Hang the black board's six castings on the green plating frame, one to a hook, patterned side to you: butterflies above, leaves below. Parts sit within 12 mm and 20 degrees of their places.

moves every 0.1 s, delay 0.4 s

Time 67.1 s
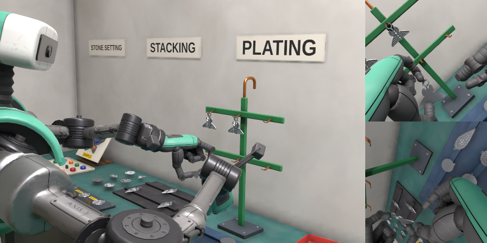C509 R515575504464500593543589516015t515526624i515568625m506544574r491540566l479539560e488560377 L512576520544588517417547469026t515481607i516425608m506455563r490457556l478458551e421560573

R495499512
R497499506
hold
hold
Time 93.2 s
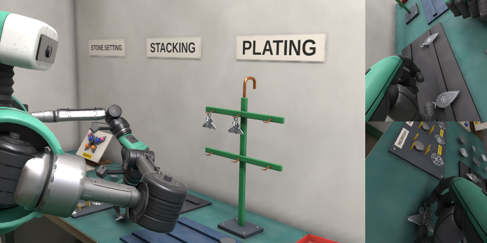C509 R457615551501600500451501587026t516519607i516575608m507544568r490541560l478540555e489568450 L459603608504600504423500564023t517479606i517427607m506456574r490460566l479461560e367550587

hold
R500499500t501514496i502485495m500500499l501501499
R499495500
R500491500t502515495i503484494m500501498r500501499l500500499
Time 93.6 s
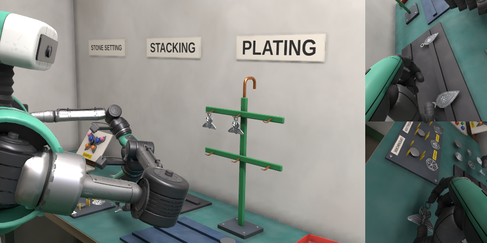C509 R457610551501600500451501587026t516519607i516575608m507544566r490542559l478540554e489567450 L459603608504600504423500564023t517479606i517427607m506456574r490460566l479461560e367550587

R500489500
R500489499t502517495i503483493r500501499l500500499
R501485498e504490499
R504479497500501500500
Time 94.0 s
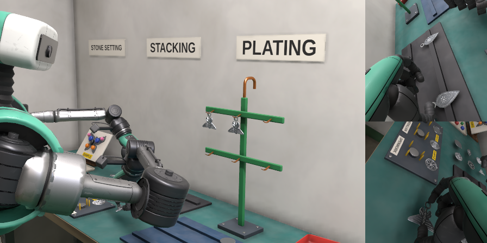C509 R457609551501600500451501587026t515519607i516575608m507544565r490542558l478542553e489566450 L459603608504600504423500564023t517479606i517427607m506456574r490460566l479461560e367550587

R509473493502503498500
R515469489504507496500
R520467485506510494500
R523468482508513493500
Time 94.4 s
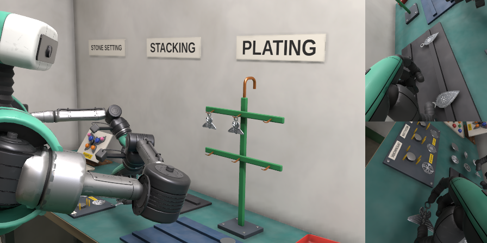C509 R457604551501600500451501587026t516519607i517575608m507545564r490543557l478541552e490564450 L459603608504600504423500564023t517479606i517427607m506456574r490460566l479461560e367550587

R524470482509514492500
R524473482509514492500
R523476482509514493500
R523477482510513493500e507491471
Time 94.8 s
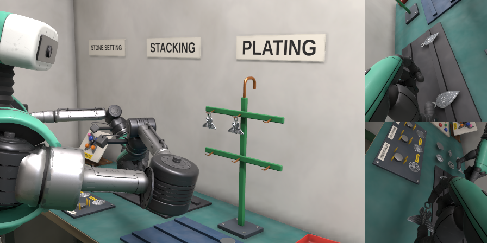C509 R464590546508599507462497592026t515519607i517575608m507545564r490543557l478541552e496557440 L459603608504600504423500564023t517479606i517427607m506456574r490460566l479461560e367550587

R524479482511513493500
R524480482511513494500
R523481483511513494500
R523481483512513494500
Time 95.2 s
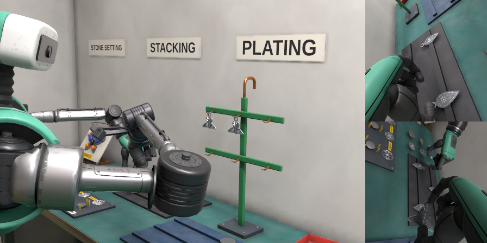C509 R475579539521596518481486597026t515519607i517575608m507545564r490543557l478541552e500553428 L459603608504600504423500564023t517479606i517427607m506456574r490460566l479461560e367551587

R523482483513512495500
R523483483513512495500
R524483483513512496500
R524483483514512496500
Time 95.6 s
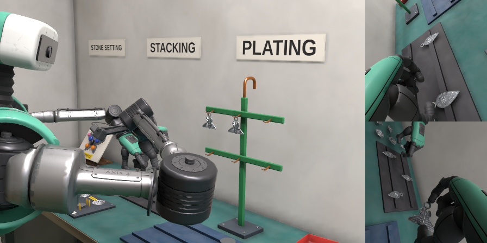C509 R486570532534590529498470595026t515519607i517575608m507545564r490543557l478541552e501553416 L459603608504600504423500564023t517479606i517427607m506456574r490460566l479461560e367551587

R525484483514511496500
R525484483514511496500e494507477
R525484483515510497500e493507478
R526484483516510497500e492509479
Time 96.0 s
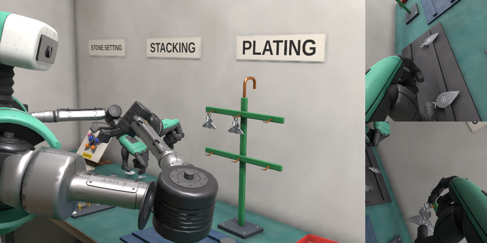C509 R495563525544582537510454588026t515519607i517575608m507545564r490543557l478541552e500556408 L459603608504600504423500564023t517479606i517427607m506456574r490460566l479461560e367551587

R527485483516509497500
R528484483516509497500
R529484482516509498500t503517494m500500499r500500499l500500499
R531484482517508498500
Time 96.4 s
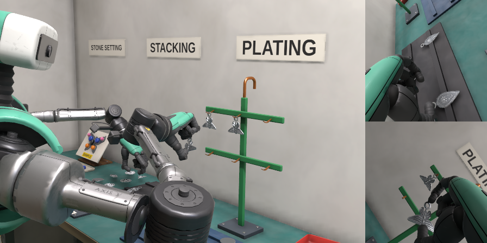C509 R507555518554570546521435573026t515519607i517575608m507545564r490543557l478541552e498559398 L459603608504600504423500564023t517479606i517427607m506456574r490460566l479461560e367550587

R533484482517507498500
R534485483516507499500e494507491
R532486486514506499500
R529488489511504499500
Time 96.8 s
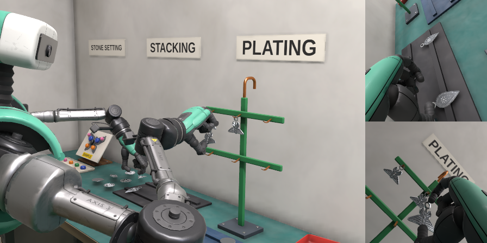C509 R521547510564554554527418550026t516519607i517575608m507545563r490543556l478542551e493565389 L459603608504600504423500564023t517479606i517427607m506456574r490460566l479461560e367550587

R523492494506502499500
R518496499
R510498501501500500500
hold
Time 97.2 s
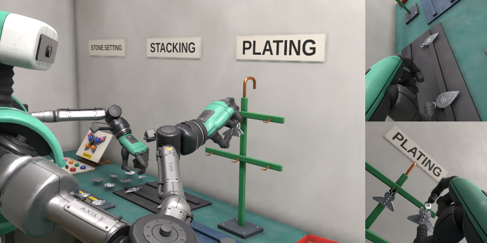C509 R533541504569542559529409530026t517519607i517575608m507545563r490543556l478541551e491567386 L459603608504600504423500564023t517479606i517427607m506456574r490460566l479461560e367550587

hold
hold
hold
R505502502501501499500
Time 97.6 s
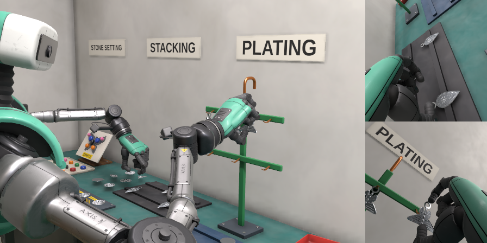C509 R542538503570538560529407524026t517519607i517575608m507545563r490543556l478541551e491568387 L459603608504600504423500564023t517479606i517427607m506456574r490460566l479461560e367550587

R511504504501502499500
R512504505501503500500
R510503505501502500500
R505502503
hold
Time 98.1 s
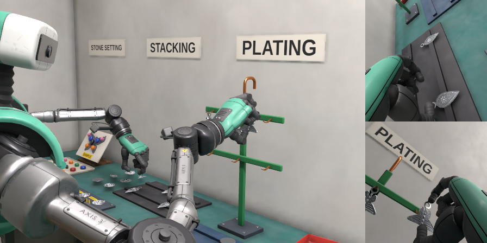C509 R543539504571537560529407523026t517519607i517575608m507545563r490543556l478541551e491570388 L459603608504600504423500564023t517479606i517427607m506456574r490460566l479461560e367550587

hold
hold
hold
R503502502
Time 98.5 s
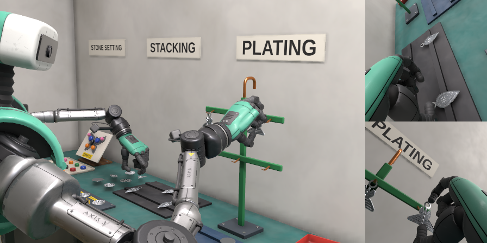C509 R546540505573536558529407521026t517519607i517575608m507545563r490543556l478541551e492571391 L459603608504600504423500564023t517479606i517427607m506456574r490460566l479461560e367550587

R505503504
R506504504
R505503504
R504503504501501499500e501502505
R504503504502501497500
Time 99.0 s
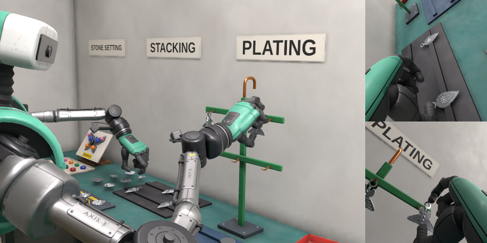C509 R547541506573536558529407521026t517519607i517575608m507545563r490543556l478541551e492571391 L459603608504600504423500564023t517479606i517427607m506456574r490460566l479461560e367550587

R505503504503500497500
R505503504503499497500
R504502503502500497500
hold
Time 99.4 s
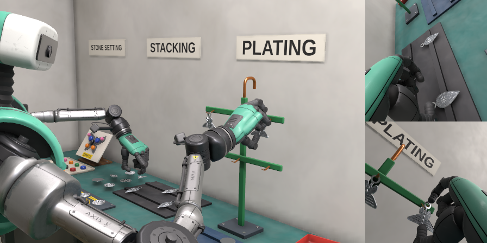C509 R550542508574534558528406520026t517519607i517575608m507545563r490543556l478541551e492573394 L459603608504600504423500564023t517479606i517427607m506456574r490460566l479461560e367550587

R500500500501500499500
R500499500
hold
hold
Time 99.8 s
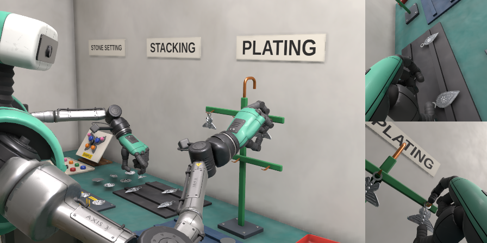C509 R551543509575530559524405517026t517519607i517575608m507545563r490543556l478541551e491575396 L459603608504600504423500564023t517479606i517427607m506456574r490460566l479461560e367550587

Rt501513496i502487495
Rt500504499i500495499
Rt500499500i500501500
Rt499499500
Rt499498501i500503500
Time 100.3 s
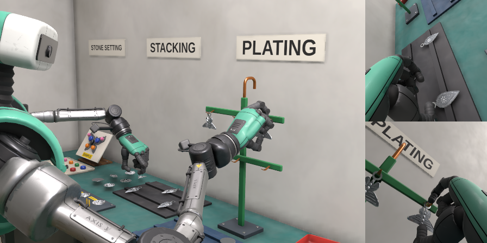C509 R552543509575529560524404517026t517519607i517575608m507545563r490543556l478541551e491576396 L459603608504600504423500564023t517479606i517427607m506456574r490460566l479461560e367550587

Rt500497501i500503500
Rt500498500m500499505r500500503l501499504
Rm500499506r500499504l501499503
R499500499m500500506r500498507l501498505
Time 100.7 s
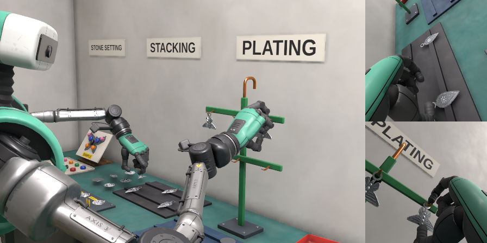C509 R551543509575529560524404517027t516518607i516576608m507545563r490543556l478541551e491576396 L459603608504600504423500564023t517479606i517427607m506456574r490460566l479461560e367550587

R496500497m500500506r500499504l500499503
R493499494i499500499m500499505r500501503l500500503
R489498490m500499504r500500502l500500503
R486498486t500498501i500501501r500500502l501500502
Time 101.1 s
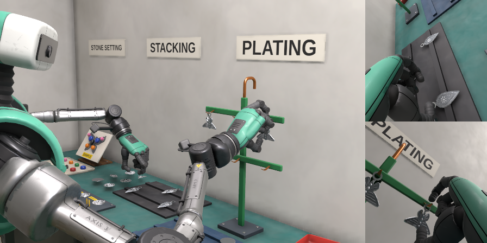C509 R551543509575529560524404517030t516516608i516578608m507544567r490542559l478541553e491576396 L459603608504600504423500564023t517479606i517427607m506456574r490460566l479461560e367550587

R487498479500502500500i500501502
R492497471500503501500t499497503i499503504r500499501l501500501e492490473
R500496463500504501500i499502503r500499501e490485468
R508494458500505500500t499498503i499502503e488483466
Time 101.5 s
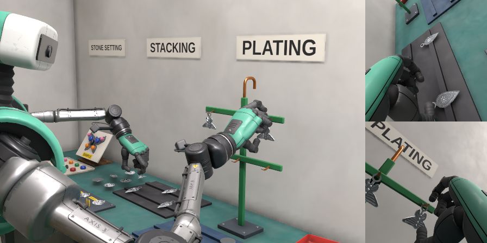C509 R548543506575529560524404517030t516516608i516578607m507543574r490541564l478539558e490576391 L459603608504600504423500564023t517479606i517427607m506456574r490460566l479461560e367550587

R514494456500506500500t500498503i500502503r500500501e486482467
R518494456500507500500t500498504i500502504e486480470
R519494456500507500500i500502503 L500499500
R521494457500507500500t500499502
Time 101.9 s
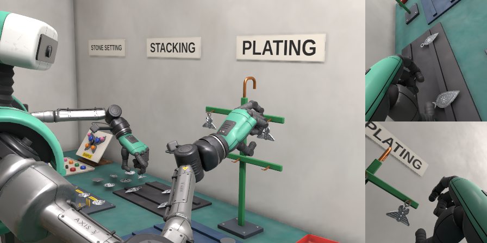C509 R546542493577529556525404515035t515513611i515581612m507543574r490540565l479539559e485570378 L459603608504600504423500564023t517479606i517427607m506456574r490460566l479461560e367550587

R522494459500507500500t500499501
R522494460500507500500
R520494465499505500500
R518495470499504500500
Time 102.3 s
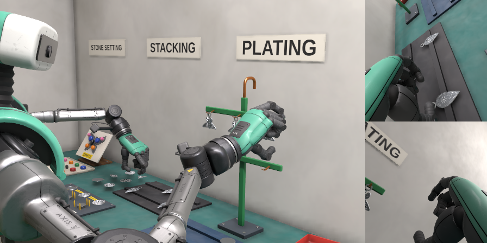C509 R554539473582529549527404513039t515510615i515584616m507543574r490541566l479539559e479562366 L459603608504600504423500564023t517479606i517427607m506456574r490460566l479461560e367550587

R515496475500504500500
R511497481
R506498489500502500500
hold
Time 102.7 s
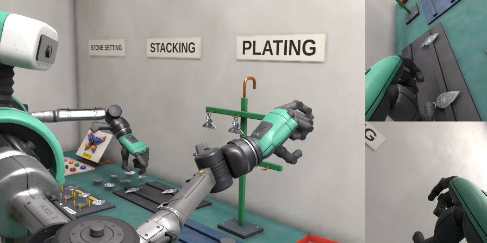C509 R563537457586530541528405511040t515509616i515584616m507543574r490541566l479539559e474555359 L459603608504600504423500564023t517479606i517427607m506456574r490460566l479461560e367550587

hold
hold
hold
R500500500 L499507501500501500500
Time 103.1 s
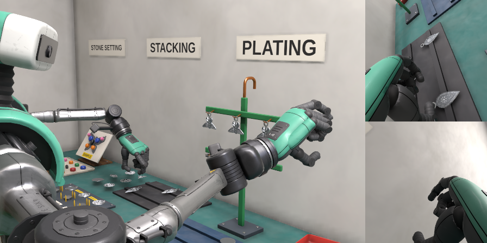C509 R567536450587530538528405510040t515509616i515584616m507543574r490541566l479539559e472552358 L459603608504600504423500564023t517479606i517427607m506456574r490460566l479461560e367550587

L497514502
L497521503500501500500
L499524503500502500500
L500524502
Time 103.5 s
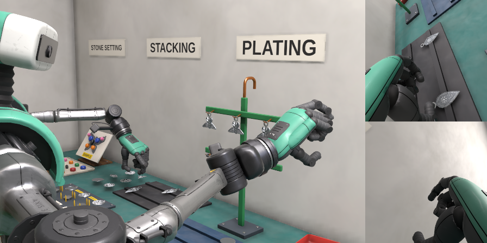C509 R567536450588530538528405510040t515509616i515584616m507543574r490541566l479539559e472552358 L459603608504600504423500564023t517479606i517427607m506456574r490460566l479461560e367550587

L501520501
L500515500
L500510500
L500505500
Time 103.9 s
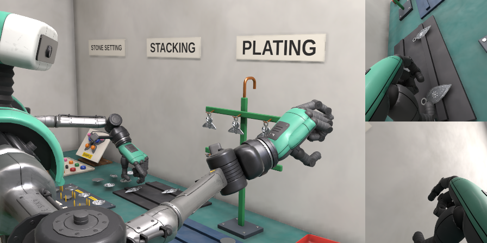C509 R567536450588530538528405510040t515509616i515584616m507543574r490541566l479539559e472552358 L458614609504600504425500566023t517479606i517427607m506456574r490460566l479461560e368553587

hold
Li500500501
hold
Lt500497500i500502501
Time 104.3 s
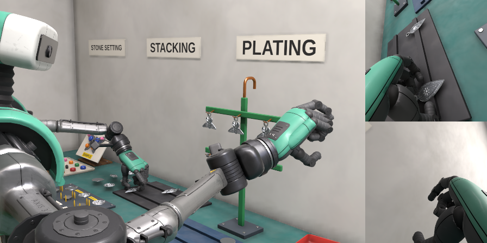C509 R567536450588530538528405510040t515509616i515584616m507543574r490541566l479539559e472552358 L458618609504600504425500566023t517479606i517427607m506456574r490460566l479461560e369555587

Lt500495500i500504501
hold
Lt500497500i500505500
Li500505500
Lt500498500
Li500504501
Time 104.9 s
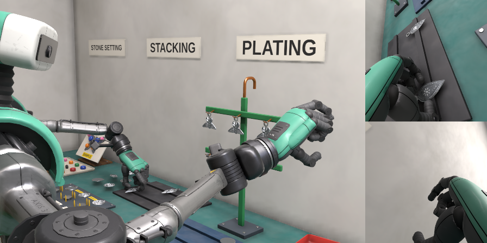C509 R567536450588530538528405510040t515509616i515584616m507543574r490541566l479539559e472552358 L458618609504600504425500566018t517476606i517430607m506456574r490460566l479461560e369555587

Lt500501500i500501500
Lt500498499i500503499m500500498r500500498l500500498
Lm500500497r500500497l500500497
Lt501496499i501504499m500500497r500500497
L500498500m500500497r500500497l500500497
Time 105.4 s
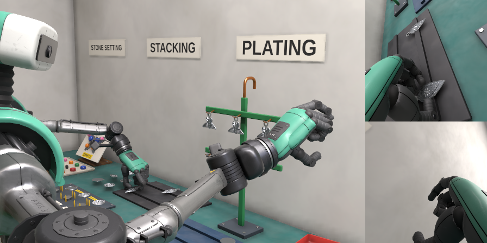C509 R567536450588530538528405510040t515509616i515584616m507543574r490541566l479539559e472552358 L458618609504600504425500566014t517474606i517434607m506456574r490460566l479461560e369555587

L500495500m500500497r500500497
L500489500m500500497r500500497l501499498
L500483499
L503477493m500500497r500499498l500499498
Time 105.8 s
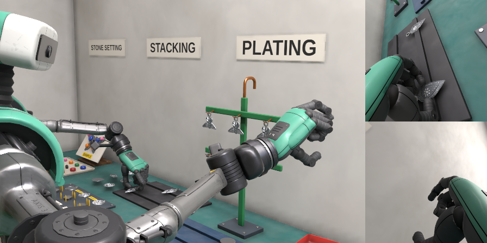C509 R567536450588530538528405510040t515509616i515584616m507543574r490541566l479539559e472552358 L458618609504600504425500566014t517473606i518434607m506456571r490460563l479461557e369555587

R500500499 L508473486502500498500
R499505494 L514471476506501494500
R498510488500501500500 L518471467509502489500t499497498m500499499r499499499l500499499
R497514484500502500500 L519474462511502487500
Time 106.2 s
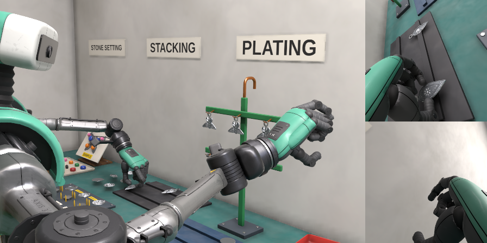C509 R567536450588530538528405510040t515509616i515584616m507543574r490541566l479539559e472552358 L458613609504600504425500566014t518473607i518434608m506456567r490460560l479460554e368553587

R496516482500502500500 L520477462512502486500
R496517481500503500500 L521480463512503486500
R497518481500503500500 L520482464512503486500
R497518481500503500500 L520484466512502486500
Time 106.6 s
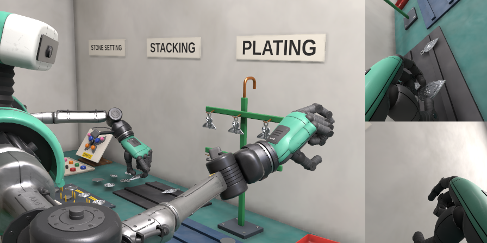C509 R567539447588530537528404510040t515509615i515584616m507543574r490541566l479539559e470549356 L465601598515598514426502567014t517473607i518434608m506455565r490459558l479459552e362549586

R497518480500503500500 L520485466512502486500e503498501
R497517480500503500500 L520485466513502486500
R497517481500503500500 L521485466513502486500
R497518481500503500500 L521487466513502487500
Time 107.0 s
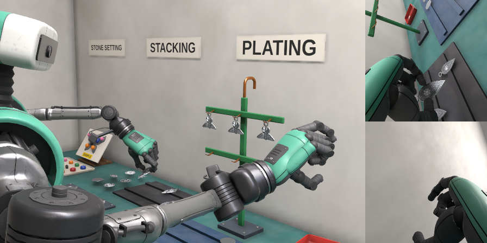C509 R565546439589529534528404508040t515509615i515584616m507543574r490541566l479539559e465542353 L475592583535589531429503570014t517473607i518434608m506455565r490458558l478459552e360548586

R497518481500504500500 L522487466513502487500
R497517481 L524487466513502487500
R497517481500503501500 L525486465513502486500
R497517481500503500500 L526486465513501486500
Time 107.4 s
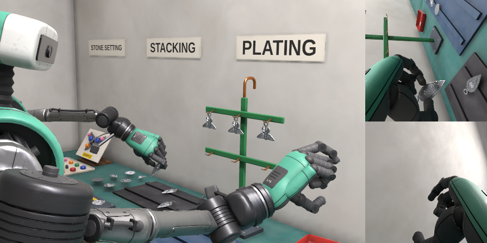C509 R564554430591529530528404507040t515509615i515584616m507543574r490541566l479539559e463537352 L485586569552573545432503573014t517473607i518434608m506455565r490458558l478459552e365549587

R497517481500503500500 L527487467513501487500e540519496
R498516484 L526489471511501489500
R498512487500502500500 L524491477509500492500
R499506493 L521495486505500496500
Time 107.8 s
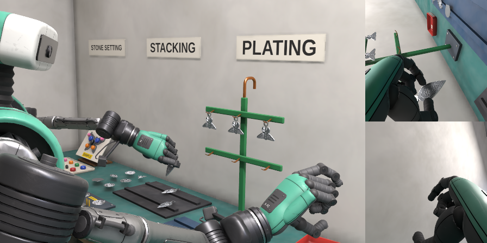C509 R563560423592529526529404506040t515509615i515584616m507543574r490541566l479539559e461535351 L495580556564555554435502576014t517473607i518434608m506455565r490458558l478459552e375555588

L517497494
R499500500 L509499499
hold
L500499500
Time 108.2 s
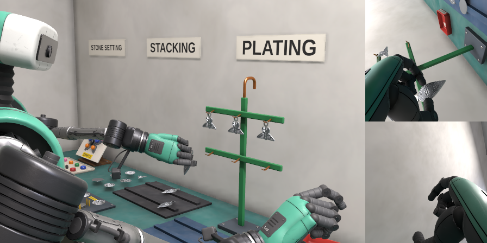C509 R562567415593529523529404504040t515509615i515584616m507543574r490541566l479539559e461534351 L507575543572534561435499576014t517473607i518434608m506455565r490458558l478459552e394563584

R500499500
hold
L502501503
L505503505
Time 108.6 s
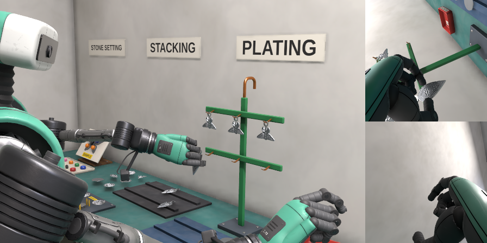C509 R562568415593529523529404505040t515509615i515584616m507543574r490541566l479539559e461534351 L511574542572533561436499576014t517473607i518434608m506455565r490458558l478459552e396564584

L506504506
L506504506
L505503505
L505503504501500499500
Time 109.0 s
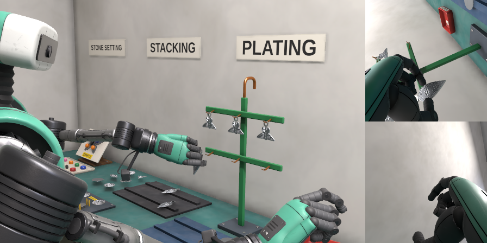C509 R562568415593529523529404505040t515509615i515584616m507543574r490541566l479539559e461534351 L512574543572533561436499577014t517473607i518434608m506455565r490458558l478459552e396563584

L505504504501500498500
L505504504502500498500
L505503505503500497500
L504503504503500497500
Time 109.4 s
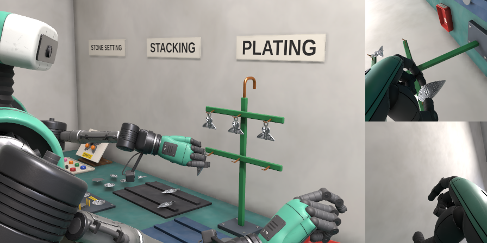C509 R562568415593529523529404505040t515509615i515584616m507543574r490541566l479539559e461534351 L515576546572533561436499576014t517473607i518434608m506455565r490458558l478459552e397564583

L503502503502500497500
L502501502
hold
L500499501
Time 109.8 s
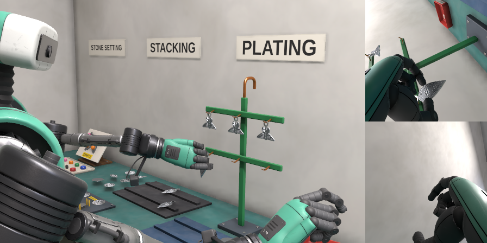C509 R562568415593529523529404505040t515509615i515584616m507543574r490541566l479539559e461534351 L517578547573528562436499576014t517473607i518434608m506455565r490458558l478459552e397566583

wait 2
Lt500498499i500504498
Lt500499500i500501500
Lt500501500i500499500
Lt500502500i500498500
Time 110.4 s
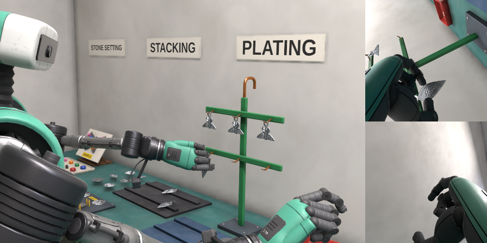C509 R562568415593529523529404505040t515509615i515584616m507543574r490541566l479539559e461534351 L517578548574526562436499576014t517473607i518434608m506455565r490458558l478459552e397567583

Lt500504500i500496500m500500501r500500501l500500501
Lt499507500i499492500m500501505r500500502l501502503
Lm500500506
Lm500500506r500503504l500501502
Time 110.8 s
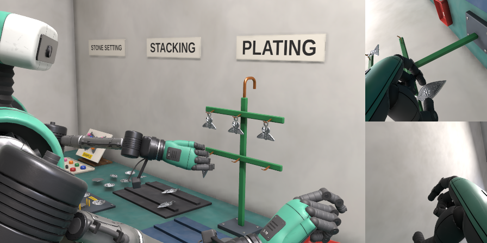C509 R562568415593529523529404505040t515509615i515584616m507543574r490541566l479539559e461534351 L517578548574526562436499576015t517474607i518434608m506455565r490458558l478459552e397567583

L499500499m500501504r500502504l500500502
L497499497m500501503l500500502
L493499494r500500502
L489499491m500500501r500500502l500500502
